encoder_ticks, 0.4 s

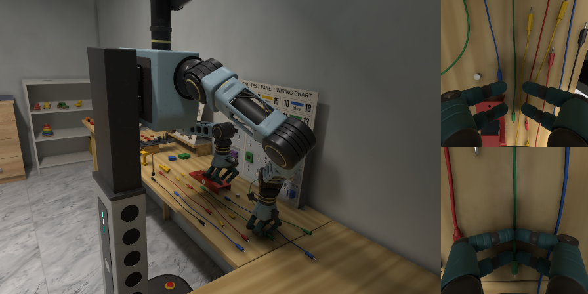R joints 26 68 -80 111 47 -53 56, 286 -292 -8, 1 4 -100, 100 -3 0, 0, tips 19 -7 109, 19 7 109, -19 10 108, -19 -10 108. L joints 32 11 -78 102 35 -95 80, 287 -44 83, 0 -3 -100, -100 1 0, 19, tips 19 18 109, 19 -18 109, -19 -17 109, -19 18 109. Torso joints 757. Base. Camera -366 -887 593, 57 76 -31, 81 -59 5
2347,2827,1141,3308,2580,1446,2680,0,19,-7,109,19,7,109,-19,10,108,-19,-10,108,2417,2175,1160,3212,2443,962,2961,19,19,18,109,19,-18,109,-19,-17,109,-19,18,109,757,0,0,2048

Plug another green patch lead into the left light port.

2353,2847,1146,3337,2588,1432,2683,0,19,-4,108,19,4,107,-19,5,107,-19,-5,107,2419,2137,1153,3171,2436,968,2964,19,19,18,109,19,-18,109,-19,-17,109,-19,18,110,757,0,0,2048
